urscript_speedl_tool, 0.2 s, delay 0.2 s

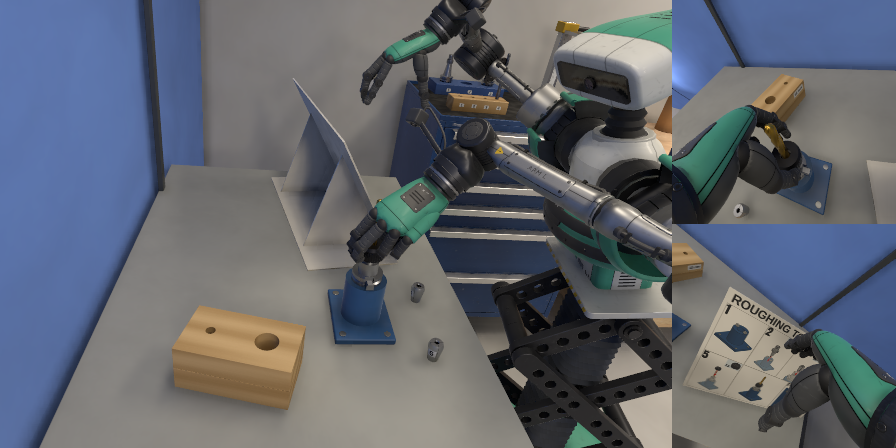R 147 242 930, 0 100 0, -99 0 -12, 96, tips 15 -12 123, 21 106 124, 4 106 125, -13 107 122, -28 104 102. L 99 392 628, -26 93 26, 70 -1 72, 45, tips 15 -16 124, 24 -76 126, 7 -76 126, -10 -41 64, -21 -39 58. Base. Camera 1392, 6 50 87, 99 -11 0

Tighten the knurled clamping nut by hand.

speedl(in_tool([0.000, 0.000, 0.000, 0.00, 0.00, 0.00]), a=5) # right
rq_move(0) # right
set_thumb([0.000, 0.000, 0.000]) # right
set_index([0.000, 0.000, 0.000]) # right
set_middle([0.000, 0.000, 0.000]) # right
set_ring([0.000, 0.000, 0.000]) # right
set_little([0.000, 0.000, 0.000]) # right
speedl(in_tool([-0.001, -0.001, -0.004, 0.17, 0.03, -0.33]), a=5) # left
rq_move(137) # left
set_thumb([0.000, 0.000, 0.000]) # left
set_index([0.000, 0.000, 0.000]) # left
set_middle([0.000, 0.000, 0.000]) # left
set_ring([0.000, 0.000, 0.000]) # left
set_little([0.000, 0.000, 0.000]) # left
set_base([0.000, 0.000, 0.00])
